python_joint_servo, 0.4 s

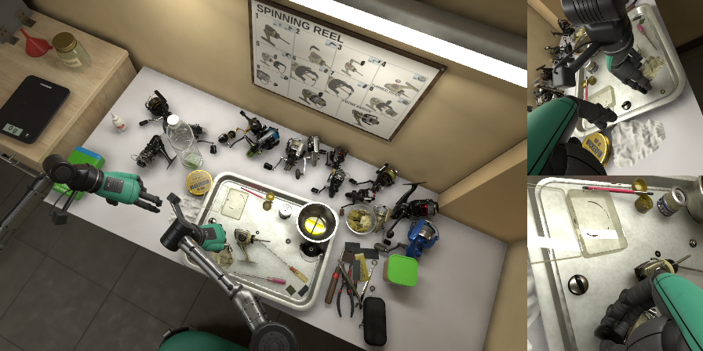R joints 88 -13 -93 54 64 -93 118, 515 140 28, -21 21 -95, 62 -73 -30, 8, tips 15 36 124, 24 59 126, 6 58 124, -10 41 57, -22 41 51. L joints 82 70 -67 86 116 -78 -63, 523 329 160, 1 0 -100, -25 97 0, 96, tips 15 11 123, 24 -104 125, 6 -105 125, -10 -40 66, -22 -39 59. Torso joints 200. Base. Camera 399 -78 1039, 34 12 -93, 35 -94 0
right.servo_j([1.536, -0.232, -1.627, 0.938, 1.113, -1.624, 2.051])
right.gripper.move(0.008)
right.move_thumb(0.015, 0.036, 0.124)
right.move_index(0.024, 0.059, 0.126)
right.move_middle(0.006, 0.058, 0.124)
right.move_ring(-0.010, 0.041, 0.057)
right.move_little(-0.022, 0.041, 0.051)
left.servo_j([1.439, 1.216, -1.168, 1.495, 2.019, -1.353, -1.100])
left.gripper.move(0.096)
left.move_thumb(0.015, 0.011, 0.123)
left.move_index(0.024, -0.104, 0.125)
left.move_middle(0.006, -0.105, 0.125)
left.move_ring(-0.010, -0.040, 0.066)
left.move_little(-0.022, -0.039, 0.059)
torso.move(0.200)
base.move(0.000, 0.000, 0.000)

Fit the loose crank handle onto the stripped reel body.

right.servo_j([1.577, -0.194, -1.588, 0.983, 1.127, -1.670, 2.036])
right.gripper.move(0.000)
right.move_thumb(0.018, 0.059, 0.114)
right.move_index(0.021, 0.046, 0.121)
right.move_middle(0.005, 0.048, 0.120)
right.move_ring(-0.010, 0.042, 0.056)
left.move_thumb(0.015, 0.011, 0.124)
left.move_middle(0.006, -0.104, 0.125)
left.move_little(-0.021, -0.039, 0.059)
